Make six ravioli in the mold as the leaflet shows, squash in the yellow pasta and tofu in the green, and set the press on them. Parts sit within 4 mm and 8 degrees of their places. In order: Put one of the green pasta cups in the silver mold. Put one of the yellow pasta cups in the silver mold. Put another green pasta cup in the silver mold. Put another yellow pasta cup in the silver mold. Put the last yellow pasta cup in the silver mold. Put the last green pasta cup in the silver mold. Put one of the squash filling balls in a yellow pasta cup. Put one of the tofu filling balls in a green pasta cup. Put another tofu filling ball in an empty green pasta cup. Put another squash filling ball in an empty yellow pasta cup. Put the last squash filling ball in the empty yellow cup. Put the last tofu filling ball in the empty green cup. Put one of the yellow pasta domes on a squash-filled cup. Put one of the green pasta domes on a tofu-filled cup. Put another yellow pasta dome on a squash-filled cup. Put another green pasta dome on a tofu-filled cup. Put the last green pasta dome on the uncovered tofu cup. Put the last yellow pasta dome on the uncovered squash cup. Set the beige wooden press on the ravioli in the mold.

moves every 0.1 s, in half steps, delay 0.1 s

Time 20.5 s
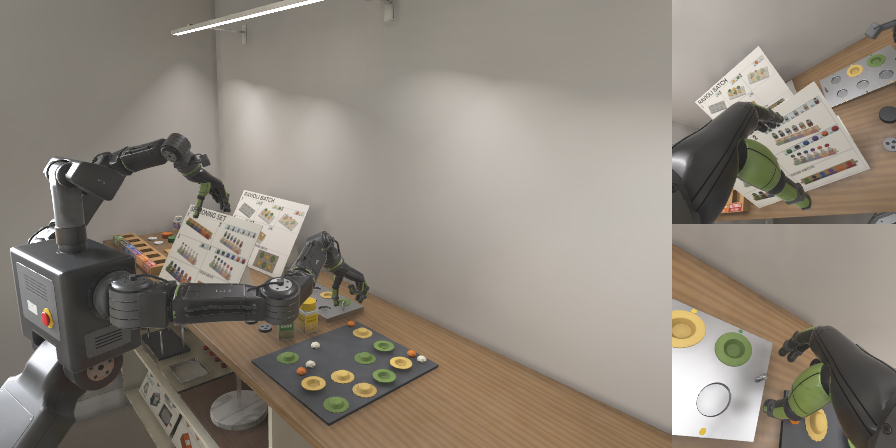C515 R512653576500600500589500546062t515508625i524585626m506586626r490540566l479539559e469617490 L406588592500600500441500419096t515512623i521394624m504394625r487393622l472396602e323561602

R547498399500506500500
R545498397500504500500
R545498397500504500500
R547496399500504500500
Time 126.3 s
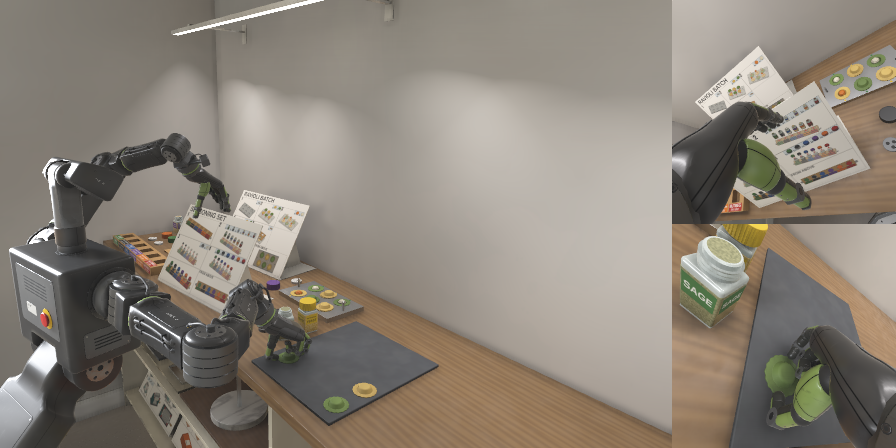C515 R471666516500600500592500539030t516516608i516578609m506544567r490540559l479539554e447614428 L406588592500600500441500419096t515512623i521394624m504394625r487393622l472396602e323562602

R498452504500502500500
R506434520m500501499r500501499l500501499
R514420541500504500500
R524424563r499501499
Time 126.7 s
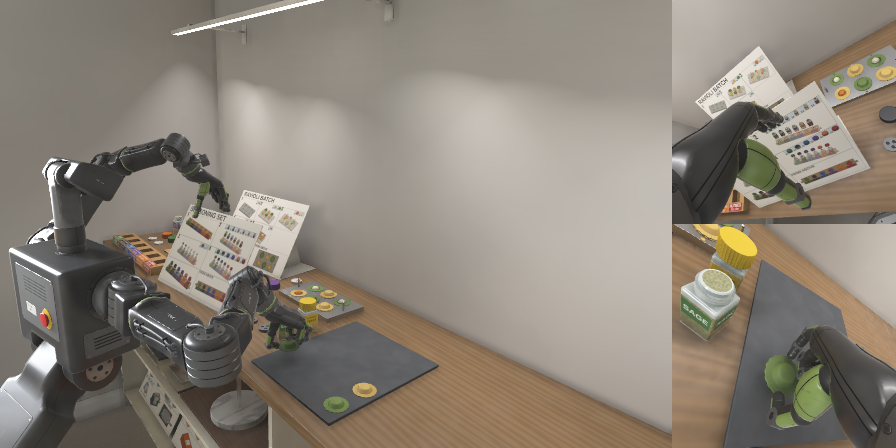C515 R473653520500600501593500538030t516516608i516578609m506545565r490541558l479541552e452614433 L405588592500600500441500419096t515512623i521394624m504394625r487393622l472396602e323561602

R529436579500504500500
R533450588500504500500e555490600 Le502498499
R535462592500504500500
R537474595499504498500
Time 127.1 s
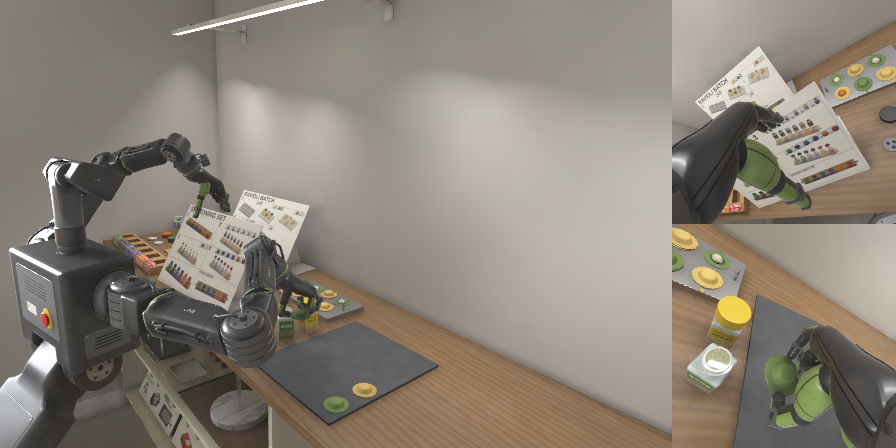C515 R479642536500600500593500536031t516516608i516578609m506545565r490541557l479541552e464612454 L406588592500600500441500419096t515512623i521394624m504394625r487393622l472396602e323561602

R537486595499504498500
R538492597501504497500
R538498597502504499500
R538500597502504499500e507494596
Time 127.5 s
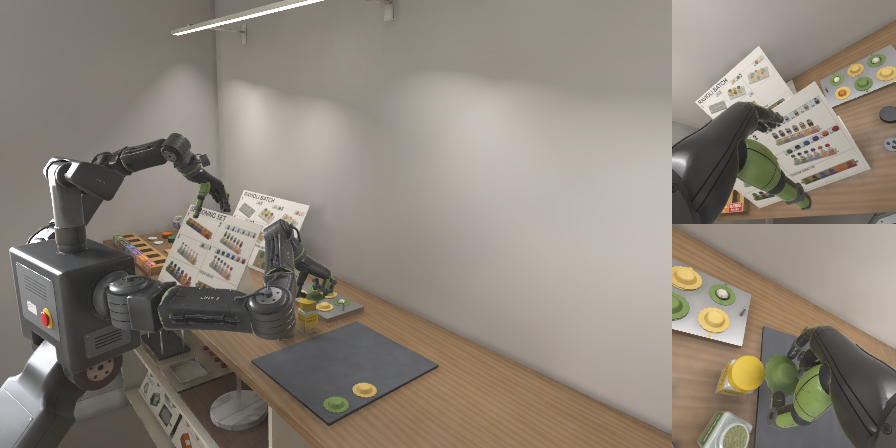C515 R488640557500600499594500533031t516516608i516578609m506545565r490541557l479541552e469612476 L406588592500600500441500419096t515512623i521394624m504394625r487393622l472396602e323561602

R538502597502504499500e500492593
R538510597501504497500e494496594
R539520594501504497500e489502593
R537532590502504499500e483506592
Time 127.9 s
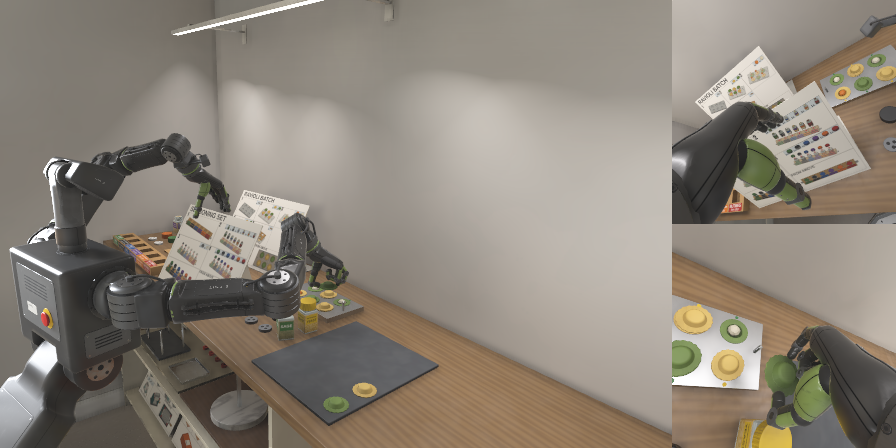C515 R498642580500600499595501530031t516516608i516578609m506545565r490541557l479541552e468610497 L405588592500600500441500419096t515512623i521394624m504394625r487393622l472396602e323561602

R535546584502504499500
R532560575501504497500
R527568564502504496500
R518562539
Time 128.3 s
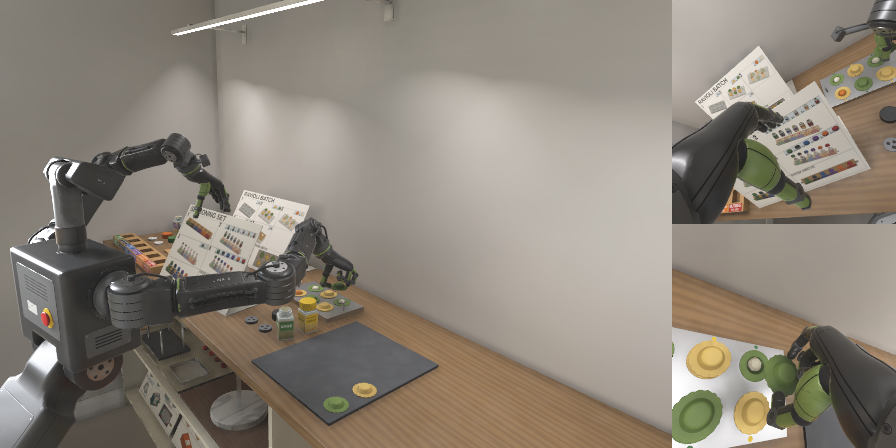C515 R504654597500600499596500527031t516516608i516578609m506545565r490541557l479541552e462614515 L405588592500600500441500419096t515512623i521394624m504394625r487393622l472396602e323561602

R508548516502502499500
R503526501
R499508498
R499498498501500497500
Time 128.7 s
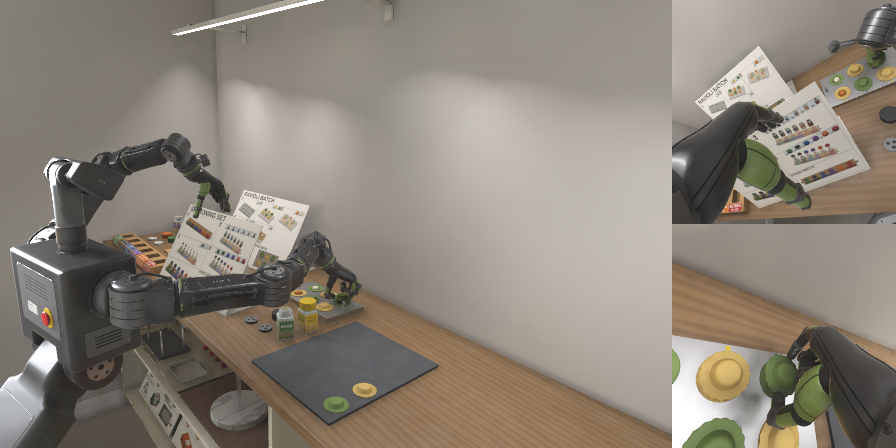C515 R506661599500600499597500526031t516516608i516578609m506545565r490541557l479541552e461618517 L405588592500600500441500419096t515512623i521394624m504394625r487393622l472396602e323561602

R497498499
hold
hold
R497506499
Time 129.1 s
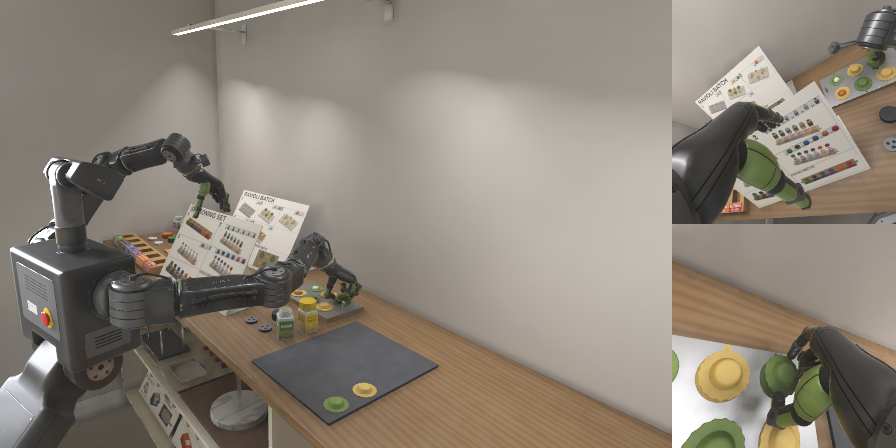C515 R506661599501600499597499526031t516516608i516578609m506545565r490541557l479541552e461618517 L405588592500600500441500419096t515512623i521394624m504394625r487393622l472396602e323561602

R494512499501500502500
R496512500
R497508499t500503500i500497499r500501500
Rt500501500i500499500
